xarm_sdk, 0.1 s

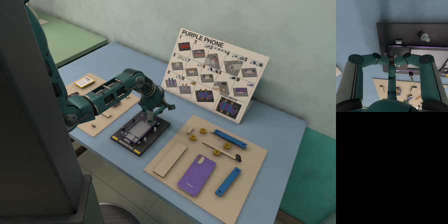R 332 -271 30, 13 -1 -99, -36 93 -5, 12, tips 0 -15 136, 13 7 136, -12 7 137. Base. Camera -377 -244 719, 73 -10 -68, -8 -100 6
arm.set_servo_cartesian([332.2, -270.9, 30.3, -177.1, 6.7, -158.7])
arm.set_gripper_position(72)
arm.move_thumb(0.0, -15.3, 135.8)
arm.move_index(12.6, 7.3, 136.4)
arm.move_middle(-12.0, 6.9, 136.6)
base.move(0.0, 0.0, 0.0)

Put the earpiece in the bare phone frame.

arm.set_servo_cartesian([333.2, -271.7, 47.5, -179.8, 0.8, -158.8])
arm.set_gripper_position(73)
arm.move_thumb(0.0, -15.0, 136.0)
arm.move_index(13.2, 7.5, 136.7)
arm.move_middle(-12.9, 7.9, 136.6)
base.move(-0.2, 0.0, 0.0)
